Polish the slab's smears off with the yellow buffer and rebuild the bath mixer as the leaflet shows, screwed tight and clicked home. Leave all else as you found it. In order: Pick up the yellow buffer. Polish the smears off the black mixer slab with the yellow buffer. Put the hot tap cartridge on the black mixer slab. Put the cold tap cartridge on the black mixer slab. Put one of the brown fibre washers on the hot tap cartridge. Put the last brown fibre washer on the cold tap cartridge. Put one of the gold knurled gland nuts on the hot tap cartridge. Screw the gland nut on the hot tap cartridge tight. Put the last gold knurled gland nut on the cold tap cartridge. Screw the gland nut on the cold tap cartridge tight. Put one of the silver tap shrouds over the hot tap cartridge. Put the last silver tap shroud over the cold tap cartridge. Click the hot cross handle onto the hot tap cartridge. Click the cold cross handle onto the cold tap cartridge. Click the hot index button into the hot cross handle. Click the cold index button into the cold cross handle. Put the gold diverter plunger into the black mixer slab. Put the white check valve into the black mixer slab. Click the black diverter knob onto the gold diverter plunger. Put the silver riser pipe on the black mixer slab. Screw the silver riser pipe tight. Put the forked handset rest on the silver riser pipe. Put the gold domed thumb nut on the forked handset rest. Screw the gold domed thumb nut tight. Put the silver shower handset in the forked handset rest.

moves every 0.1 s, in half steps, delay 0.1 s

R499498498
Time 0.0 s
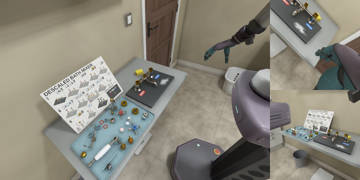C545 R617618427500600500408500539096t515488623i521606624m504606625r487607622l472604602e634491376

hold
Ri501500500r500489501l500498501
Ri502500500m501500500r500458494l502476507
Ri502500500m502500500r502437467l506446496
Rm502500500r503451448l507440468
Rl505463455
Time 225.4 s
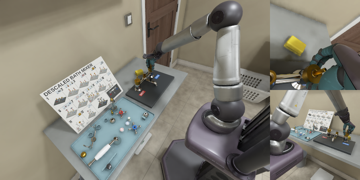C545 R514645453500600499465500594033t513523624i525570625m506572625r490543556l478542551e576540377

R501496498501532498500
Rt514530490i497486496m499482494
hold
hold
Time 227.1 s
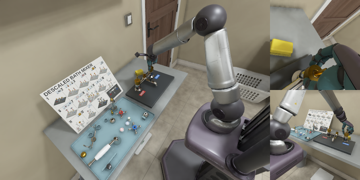C545 R513645453500600501505499600029t523527624i525569625m506573626r490543556l478542551e561540370

hold
Rt500524491
hold
R510498497500500500500t500513496i498493498m500489497
R510498497500494500500t501500500i501500500m500499500
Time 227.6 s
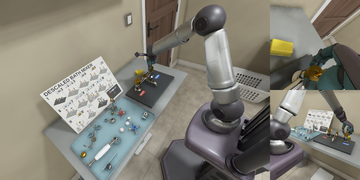C545 R513645454500600500505500600030t522526624i524568625m505573625r490543556l478542551e561540370

R510498497500492500500t501498500i500502500m500502500
Rt500496500i500504500m500504500
Rt497490500i499509500m500509499r500499502l500499501
Rt493489500i498509500m500506500r500498506l501497503
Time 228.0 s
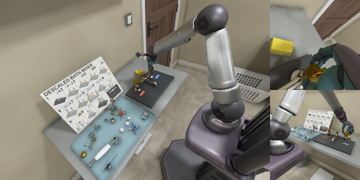C545 R514645453500600501501499600038t524522624i525574625m506577626r490543556l478542551e562540370

Rt493493500m501501500r500499504l500499504
Ri499501500r500499503l500499503
Rt497500500i500499500r500499505l500501504
Rl501499504
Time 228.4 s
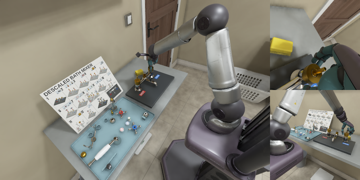C545 R515645453500600500501500600052t516514624i523580625m506580626r490541561l478540555e562540370

Rr500500504l501499504
R502500501
hold
hold
hold
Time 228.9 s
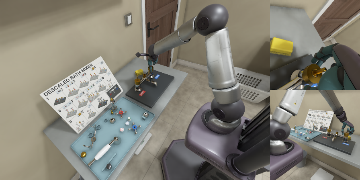C545 R514645454500600500501500600051t515514624i524580625m507580626r490540566l479539559e562540370

hold
R501468498
R501436496t500501500
R500404477500498500500t500509500i500496500m500495499r500500499l500500499
R497396452500494500500t500501500i500499500m500499499r500500501l501500500
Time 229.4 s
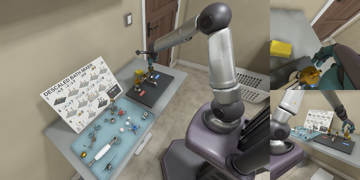C545 R514639453500600500501500600050t515514624i524580625m507579626r490540566l479539559e563539369

R489422413498484499500t500512499i500494500m500494499r500500499l500500499e550460432
R482460380498474499500t500497500i501500500m500501500r500500501l500500501
R481496358498470499500i500501500
R481512351500470500500m500503501
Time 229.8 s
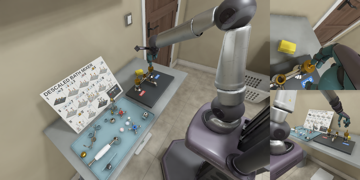C545 R512627439500600500491500600041t515520624i524576625m507576625r490540566l479539559e571532358

R480520350500470500500
R481526351500470500500
R481530351499472502500
R483532352497472500500
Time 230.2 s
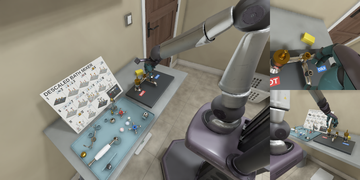C545 R508631413500600501474499597047t515516624i524578625m507578625r490540567l479539560e576528346

R482534354497472500500
R482536354498472499500
R482540354500472500500
R482542357500472500500
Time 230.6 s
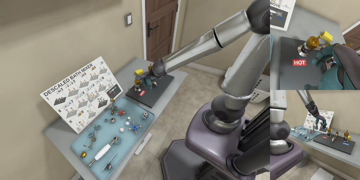C545 R505637388500600500459500591047t515516624i524578625m507578625r490540567l479539560e580527338

R482544360500472500500
R483546368497472500500
R489552403497480500500
R496554444
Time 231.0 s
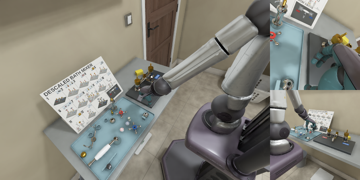C545 R502644365500600501445500583047t515516624i524578625m507578625r490540567l479539560e579527337

R497540478
R501522493
hold
hold
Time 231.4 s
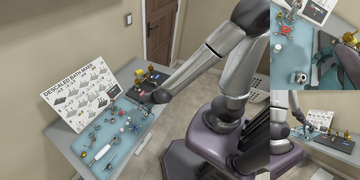C545 R501651360500600500442500582047t515516624i524578625m507578625r490540567l479539560e572528340

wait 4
R504498505
hold
hold
hold
